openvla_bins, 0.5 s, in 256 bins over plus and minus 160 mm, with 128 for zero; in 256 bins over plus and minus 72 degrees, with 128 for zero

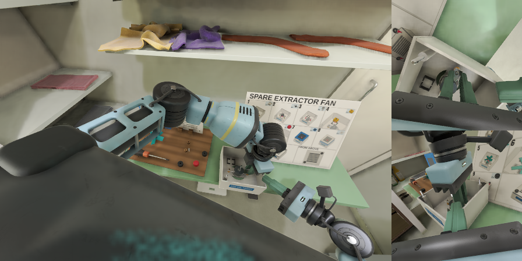R 255 177 471, -58 -40 71, 80 -44 40, 0. L 225 162 543, 0 67 74, 13 74 -67, 13. Base. Camera 1418, 0 -67 -74

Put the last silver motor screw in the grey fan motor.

128 128 128 128 128 128 0 100 84 99 127 124 125 52 128 128 128
